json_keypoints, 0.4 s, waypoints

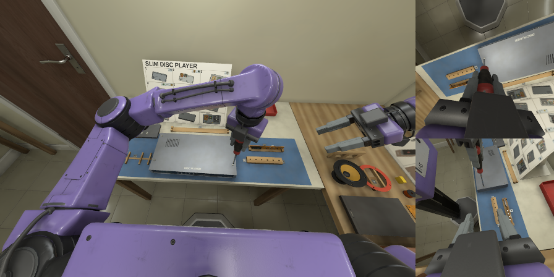R 362 -332 258, 2 71 -71, 100 -3 0, 55. L 368 -91 209, 0 0 -100, 51 86 0, 30. Base. Head 2 55. Camera 122 2 590, 57 2 -82, 4 -100 0
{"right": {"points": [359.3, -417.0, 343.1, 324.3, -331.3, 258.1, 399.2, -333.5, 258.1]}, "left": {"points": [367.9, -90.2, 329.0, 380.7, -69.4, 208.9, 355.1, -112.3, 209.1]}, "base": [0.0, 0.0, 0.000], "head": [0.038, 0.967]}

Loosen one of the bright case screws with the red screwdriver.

{"right": {"points": [359.2, -417.0, 343.1, 324.2, -331.3, 258.0, 399.1, -333.4, 258.0]}, "left": {"points": [366.4, -91.0, 321.7, 368.6, -81.5, 201.7, 364.6, -101.1, 201.7]}}
